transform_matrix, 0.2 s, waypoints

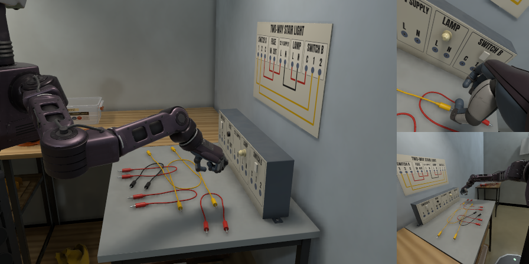R 294 -554 905, 19 12 -97, 60 -80 2, 13, tips 14 21 90, 14 58 92, 5 36 63, -9 33 55, -18 33 50. Base. Camera -410 -1004 1309, 78 54 -32, 57 -82 0
matrix: 0.776 0.601 0.190 0.294 0.589 -0.799 0.122 -0.554 0.225 0.017 -0.974 0.905; gripper: 0.013; thumb: 0.014 0.021 0.090; index: 0.014 0.058 0.092; middle: 0.005 0.036 0.063; ring: -0.009 0.033 0.055; little: -0.018 0.033 0.050
base: 0.000 0.000 0.000

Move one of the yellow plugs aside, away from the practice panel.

matrix: 0.742 0.664 0.090 0.272 0.661 -0.748 0.069 -0.576 0.113 0.009 -0.994 0.877; thumb: 0.014 0.022 0.091; index: 0.014 0.057 0.092; little: -0.018 0.033 0.049
